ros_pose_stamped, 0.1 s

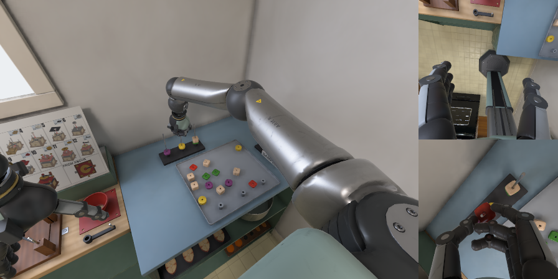R 786 -282 160, 35 -10 -93, -66 -73 -17, 0, tips 0 -28 146, 23 14 147, 0 -15 123, -23 -20 110. L 389 133 365, 0 0 -100, 0 -100 0, 126, tips 0 76 145, 23 -74 147, 0 -74 147, -23 -74 147. Base. Head -32 42. Camera 127 -44 728, 63 -39 -67, -53 -85 0
right_pose: {position: {x: 0.7864, y: -0.2825, z: 0.1602}, orientation: {x: -0.913, y: 0.364, z: -0.183, w: 0.020}}
right_gripper: {position: 0.0000}
right_thumb: {thumb_x: 0.0000, thumb_y: -0.0279, thumb_z: 0.1461}
right_index: {index_x: 0.0230, index_y: 0.0137, index_z: 0.1470}
right_middle: {middle_x: 0.0000, middle_y: -0.0150, middle_z: 0.1231}
right_ring: {ring_x: -0.0230, ring_y: -0.0204, ring_z: 0.1100}
left_pose: {position: {x: 0.3892, y: 0.1333, z: 0.3648}, orientation: {x: 1.000, y: 0.000, z: -0.001, w: 0.000}}
left_gripper: {position: 0.1261}
left_thumb: {thumb_x: 0.0000, thumb_y: 0.0757, thumb_z: 0.1449}
left_index: {index_x: 0.0230, index_y: -0.0740, index_z: 0.1466}
left_middle: {middle_x: 0.0000, middle_y: -0.0740, middle_z: 0.1466}
left_ring: {ring_x: -0.0230, ring_y: -0.0740, ring_z: 0.1466}
base: {forward: 0.0000, left: 0.0000, turn_left: 0.000}
head: {pan: -0.554, tilt: 0.728}

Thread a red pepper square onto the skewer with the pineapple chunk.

right_pose: {position: {x: 0.7862, y: -0.2824, z: 0.1280}, orientation: {x: -0.913, y: 0.364, z: -0.184, w: 0.021}}
right_gripper: {position: 0.0006}
right_thumb: {thumb_x: 0.0000, thumb_y: -0.0246, thumb_z: 0.1455}
right_index: {index_x: 0.0230, index_y: 0.0095, index_z: 0.1454}
right_middle: {middle_x: 0.0000, middle_y: -0.0152, middle_z: 0.1229}
right_ring: {ring_x: -0.0230, ring_y: -0.0203, ring_z: 0.1103}
left_pose: {position: {x: 0.3895, y: 0.1334, z: 0.3647}, orientation: {x: 1.000, y: 0.000, z: -0.001, w: 0.000}}
